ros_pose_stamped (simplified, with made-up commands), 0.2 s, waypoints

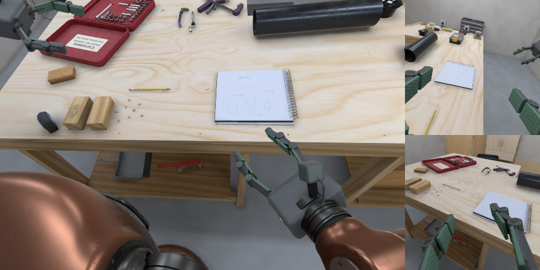R 310 -385 254, 83 41 -37, 53 -80 30, 70. L 597 74 360, 3 -96 -29, -100 -2 -6, 138. Camera 56 -331 689, 55 12 -83, 7 -99 -10
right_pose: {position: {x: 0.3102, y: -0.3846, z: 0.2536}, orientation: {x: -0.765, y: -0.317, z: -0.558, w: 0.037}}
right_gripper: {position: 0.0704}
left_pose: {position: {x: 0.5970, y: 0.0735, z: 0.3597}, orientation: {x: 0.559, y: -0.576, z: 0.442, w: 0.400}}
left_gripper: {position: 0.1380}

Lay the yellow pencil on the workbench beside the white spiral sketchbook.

right_pose: {position: {x: 0.3772, y: -0.3539, z: 0.2414}, orientation: {x: -0.769, y: -0.381, z: -0.511, w: 0.051}}
right_gripper: {position: 0.0304}
left_pose: {position: {x: 0.6006, y: 0.0709, z: 0.3915}, orientation: {x: 0.552, y: -0.562, z: 0.460, w: 0.409}}
